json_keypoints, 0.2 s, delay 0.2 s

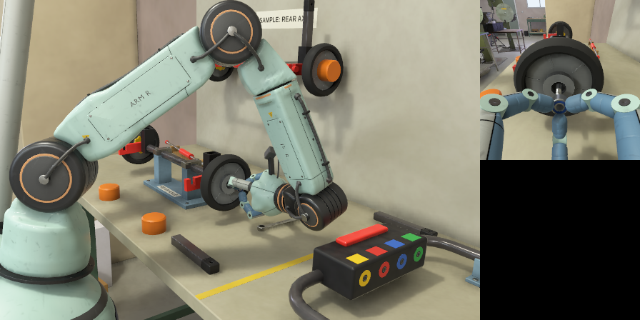R 361 10 100, -2 99 -14, 87 -6 -50, 15, tips 0 -16 133, 14 8 133, -13 7 133. Base. Camera -215 -772 422, 57 78 -25, 81 -59 2
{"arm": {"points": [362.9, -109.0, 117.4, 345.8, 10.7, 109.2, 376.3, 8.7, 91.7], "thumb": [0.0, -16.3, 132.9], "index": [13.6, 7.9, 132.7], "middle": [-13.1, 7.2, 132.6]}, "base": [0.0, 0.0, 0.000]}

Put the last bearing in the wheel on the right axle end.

{"arm": {"points": [361.3, -101.8, 102.6, 350.3, 18.2, 104.0, 368.3, 18.1, 93.7], "thumb": [0.0, -8.2, 127.6], "index": [2.6, -0.1, 123.7], "middle": [-2.2, 1.2, 124.6]}, "base": [0.0, 0.1, 0.000]}
